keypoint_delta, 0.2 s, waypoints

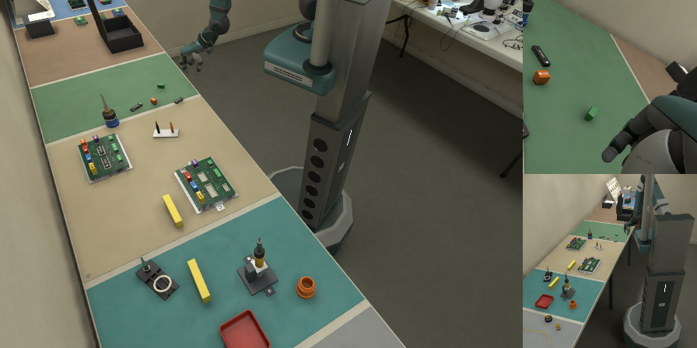R -272 766 1230, -7 100 -1, -97 -6 25, 15, tips 15 26 124, 15 68 125, 6 43 74. Base. Camera 849, 1 75 66, 100 -1 0

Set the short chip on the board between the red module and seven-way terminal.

R501500500504501499495500501t500499500i500500501m500500500 B534501536
